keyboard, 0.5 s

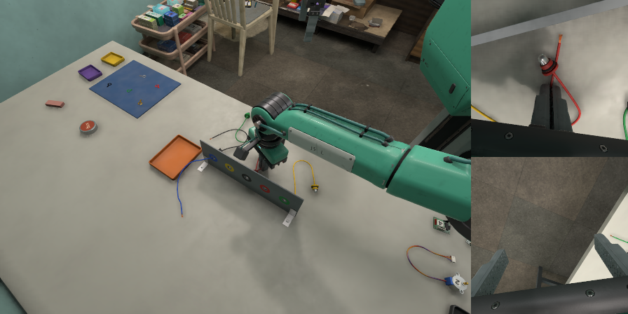R 201 364 716, 0 100 0, -3 0 -100, 110. L 73 577 366, -1 100 0, -51 0 86, 2. Camera 589, -1 82 57, 100 1 0

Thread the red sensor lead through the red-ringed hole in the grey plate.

L> d24 r4 w14 x1
